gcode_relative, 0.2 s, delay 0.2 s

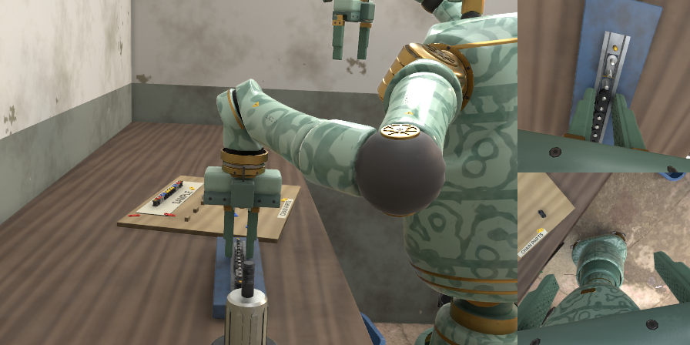R 394 -118 1172, 0 0 -100, 0 -100 0, 110. L 266 441 890, 1 1 -100, -79 -61 -1, 20. Camera -229 1091 1205, 57 -79 -23, -81 -59 5

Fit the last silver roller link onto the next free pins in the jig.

T2 G91 G1 X0.6 Y-0.5 Z8.6
